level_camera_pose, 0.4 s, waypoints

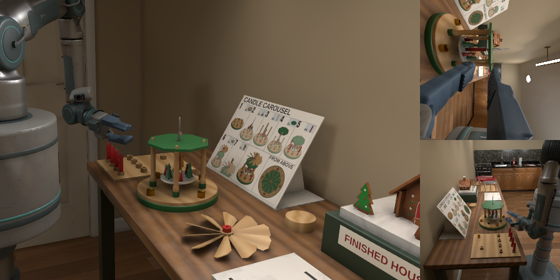R -251 316 1297, 80 7 -59, -12 -95 -28, 29. Base. Camera 481, 1 25 97, 100 -5 0
R437579574580507441488405472029 B500500500

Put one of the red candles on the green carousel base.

R435579576569517430461427444029
